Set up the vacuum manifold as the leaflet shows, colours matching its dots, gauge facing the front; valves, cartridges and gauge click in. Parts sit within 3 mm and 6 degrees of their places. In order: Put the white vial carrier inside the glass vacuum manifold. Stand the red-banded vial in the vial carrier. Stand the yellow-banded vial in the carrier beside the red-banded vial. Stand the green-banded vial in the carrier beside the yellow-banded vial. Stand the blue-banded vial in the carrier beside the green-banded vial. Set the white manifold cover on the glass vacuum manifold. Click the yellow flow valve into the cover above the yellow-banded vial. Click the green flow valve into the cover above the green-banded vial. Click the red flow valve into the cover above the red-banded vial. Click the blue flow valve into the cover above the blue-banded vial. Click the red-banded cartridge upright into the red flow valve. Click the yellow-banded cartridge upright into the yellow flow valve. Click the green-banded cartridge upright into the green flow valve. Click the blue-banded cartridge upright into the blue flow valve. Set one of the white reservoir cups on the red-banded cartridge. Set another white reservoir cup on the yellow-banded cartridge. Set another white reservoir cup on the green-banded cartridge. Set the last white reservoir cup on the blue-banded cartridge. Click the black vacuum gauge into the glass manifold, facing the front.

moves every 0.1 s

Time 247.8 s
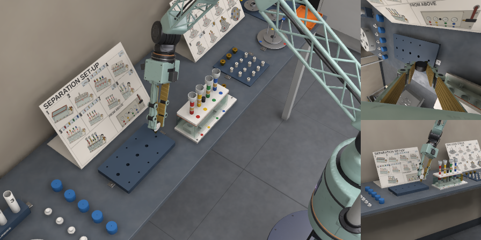C552 R478847522489582444551553568041e549684530

R501475532
R505479544
R512479550
R523477552
R533476550
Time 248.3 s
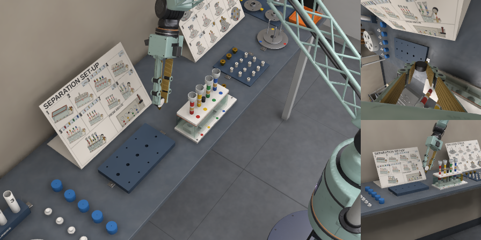C552 R483833545489582443551553567041e558682539

R540475547
R544475544501500499500
R547475541
R548475538
R551475536
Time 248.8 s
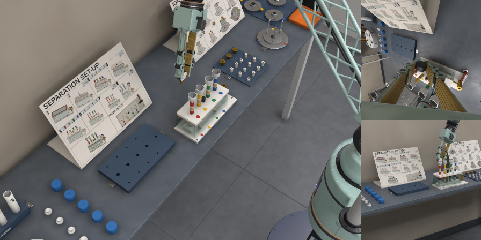C552 R506820567488582444551553567041e577673548

R553476533
R556477527
R557480521
R554483513
R549488506
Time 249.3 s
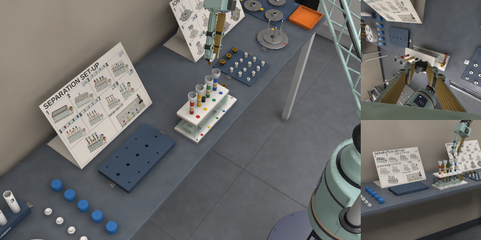C552 R534809580487582444551554567041e596664551

R540496501
R532504500
R519516500
R508527500
R501534500
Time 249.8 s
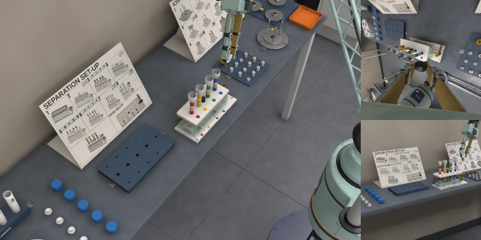C552 R548813580489582444551553567041e602663554

R500534500500500499500
R500533499
R500533500
R500532499
R500529500
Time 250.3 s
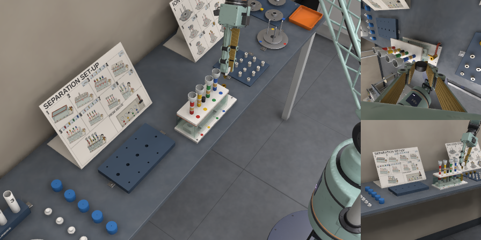C552 R548831580490581443552553567041e596672562

R500522500
R500514500
R500507500
hold
hold
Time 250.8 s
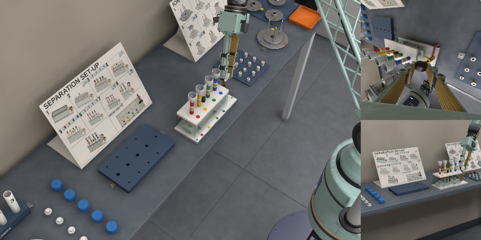C552 R548838580489582444552553567041e595676565

hold
R500501500500501501500
R500503500501501501500
R500505500
R500506500
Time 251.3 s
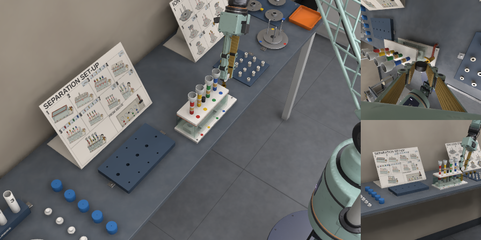C552 R548839580488582445552553567041e595676565

R500507500
R500505500
R500505500
hold
hold
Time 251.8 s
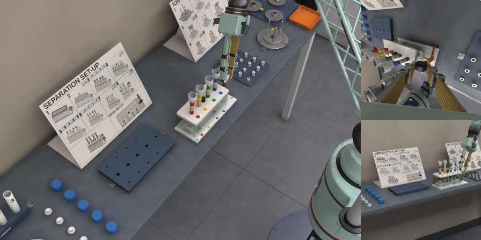C552 R548840580488582444552553567041e595677566

R500503499
R500500499
R500498500
R500497500
hold
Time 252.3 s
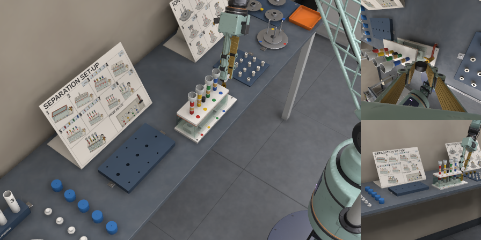C552 R548839580488583445552552567041e595676565

hold
hold
R500501500499501500500
R500502500
R500503500
R500503500
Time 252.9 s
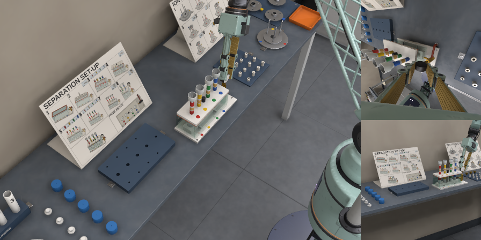C552 R548840580488582444553553567041e595676566

R500504500
R500504500
hold
hold
hold
R500502500
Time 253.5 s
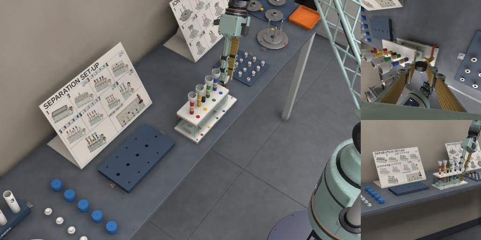C552 R548841580488582444553553567041e595677566

R500505500
R500507500
R500507500
R500509500
R500511500
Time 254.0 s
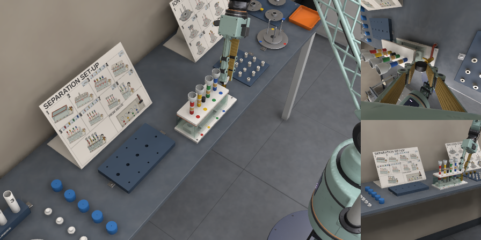C552 R548843580487581443552554566041e594679567

R500512500
R499513500
hold
hold
R499508500
R499505500
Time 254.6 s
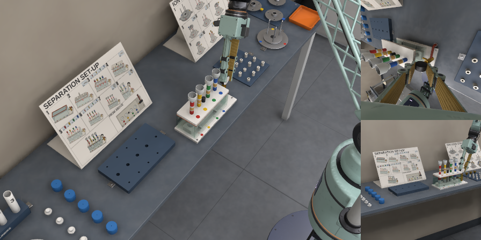C552 R548843580487581443552554566041e594679568

R499502500
R499501500
R500500500
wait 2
R500500500502500499510
R499500500502500500509
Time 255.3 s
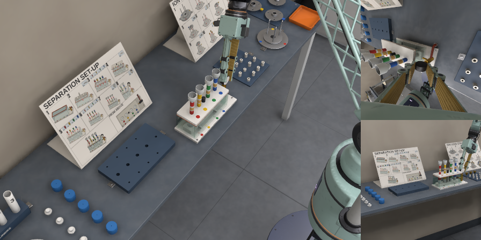C552 R548843580488582444552554566041e594679567

hold
hold
hold
hold
R500500500
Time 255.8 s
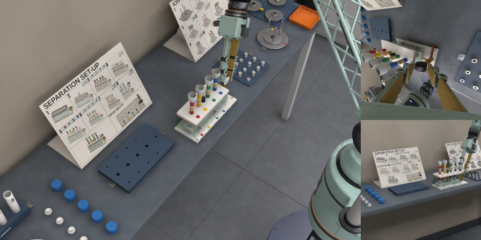C552 R548843580487582444552553567050e594678567

hold
R501497502
R501490506
R502481510
R503472513
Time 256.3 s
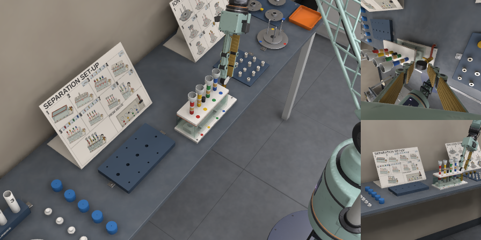C552 R548839582487582445552553567050e596676566

R503465513
R502459511
R501459507
R501463504
R501473503
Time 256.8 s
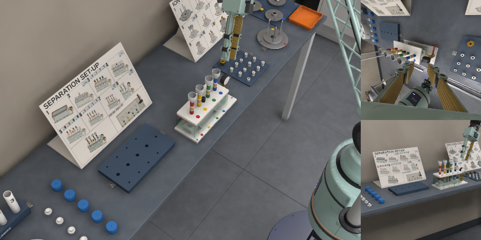C552 R550818587487583446552552567050e602667559

R500482502
R500490501
hold
hold
hold
